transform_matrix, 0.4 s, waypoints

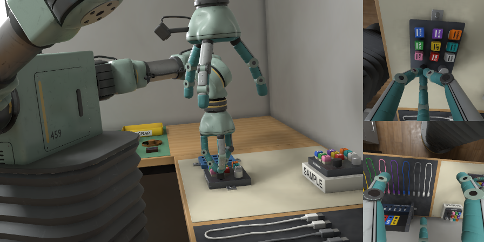R 452 -18 286, 0 0 -100, 0 100 0, 142, tips 0 -82 147, 71 41 147, -71 41 147. L 353 282 54, 0 0 -100, 52 85 0, 0, tips 0 7 148, 6 -4 148, -7 -4 148. Base. Camera 662 -716 374, -37 91 -18, 93 36 -9
right matrix: -1.000 0.003 -0.002 0.452 0.003 1.000 -0.001 -0.018 0.002 -0.001 -1.000 0.286; gripper: 0.142; thumb: 0.000 -0.082 0.147; index: 0.071 0.041 0.147; middle: -0.071 0.041 0.147
left matrix: -0.853 0.522 -0.003 0.353 0.522 0.853 0.004 0.282 0.004 0.002 -1.000 0.054; gripper: 0.000; thumb: 0.000 0.007 0.148; index: 0.006 -0.004 0.148; middle: -0.007 -0.004 0.148
base: 0.000 0.000 0.000

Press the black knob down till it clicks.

right matrix: -1.000 0.003 -0.002 0.452 0.003 1.000 0.000 -0.018 0.002 0.000 -1.000 0.286
left matrix: -0.856 0.516 0.001 0.353 0.516 0.856 0.000 0.282 -0.001 0.001 -1.000 0.044; gripper: 0.025; thumb: 0.000 -0.022 0.128; index: -0.027 0.016 0.118; middle: 0.025 0.015 0.119
